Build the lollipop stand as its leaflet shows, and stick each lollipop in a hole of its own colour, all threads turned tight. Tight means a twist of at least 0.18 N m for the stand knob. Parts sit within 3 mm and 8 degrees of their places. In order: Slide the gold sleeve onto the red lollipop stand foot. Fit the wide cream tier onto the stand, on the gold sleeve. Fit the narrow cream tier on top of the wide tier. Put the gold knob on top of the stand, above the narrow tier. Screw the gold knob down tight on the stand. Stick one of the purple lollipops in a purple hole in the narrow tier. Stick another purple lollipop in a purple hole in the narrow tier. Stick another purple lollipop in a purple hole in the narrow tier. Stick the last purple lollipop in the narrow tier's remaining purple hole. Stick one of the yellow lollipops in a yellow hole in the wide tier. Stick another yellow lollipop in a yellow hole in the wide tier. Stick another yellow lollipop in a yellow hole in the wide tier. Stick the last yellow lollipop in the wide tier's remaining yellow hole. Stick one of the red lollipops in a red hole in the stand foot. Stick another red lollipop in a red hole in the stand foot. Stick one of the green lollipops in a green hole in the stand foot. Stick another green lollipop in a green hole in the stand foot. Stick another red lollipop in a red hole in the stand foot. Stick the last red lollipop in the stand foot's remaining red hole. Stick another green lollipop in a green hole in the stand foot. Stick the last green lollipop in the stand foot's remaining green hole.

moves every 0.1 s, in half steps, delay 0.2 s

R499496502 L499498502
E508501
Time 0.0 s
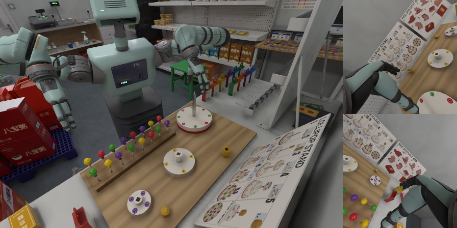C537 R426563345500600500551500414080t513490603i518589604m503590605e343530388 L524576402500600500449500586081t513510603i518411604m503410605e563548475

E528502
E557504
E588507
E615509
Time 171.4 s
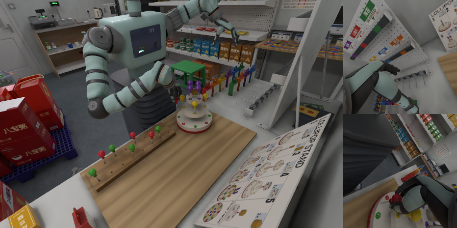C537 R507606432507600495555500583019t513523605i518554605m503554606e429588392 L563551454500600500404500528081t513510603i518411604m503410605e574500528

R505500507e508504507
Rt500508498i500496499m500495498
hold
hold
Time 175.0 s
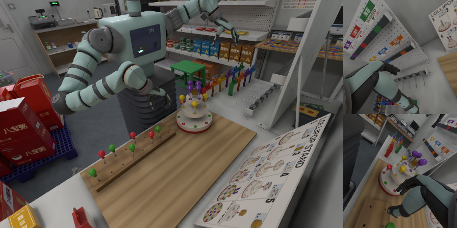C537 R482600399494600507597504525040t512512605i518565606m504566606e393576387 L563551454500600500404500528081t513510603i518411604m503410605e574500528

R469540424505534503500
R472536434504526502500
R480528450504518502500
R489516474501510503500
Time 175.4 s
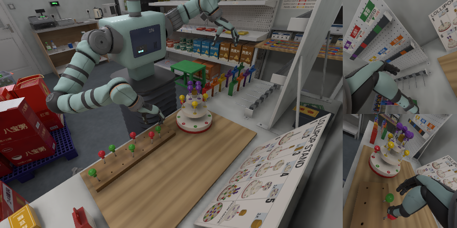C537 R475608383494599514600506501040t512512605i518565606m504566606e386578392 L563551454500600500404500528081t513510603i518411604m503410605e574500528

R497502494
hold
hold
hold
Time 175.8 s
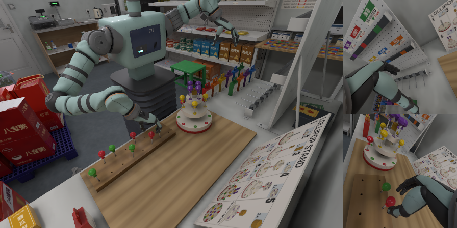C537 R474611379494599515600507497040t512512605i518565606m504566606e385578392 L563551454500600500404500528081t513510603i518411604m503410605e574500528

hold
hold
R501496503
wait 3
R498512504499500497500t500506500i499493500m500494500
R497526505500500496500
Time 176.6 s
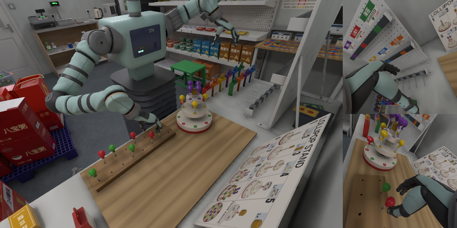C537 R474610379494599514600507497040t512512605i518565606m504566606e385578392 L563551454500600500404500528081t513510603i518411604m503410605e574500528

R495528504499500497500t500506500i500493500m500494500e500524521
R496522503t500505499i500493499m500494499e503520515
R499512502t500505500i500493500m500494500
Rt500505500i500493500m500494500
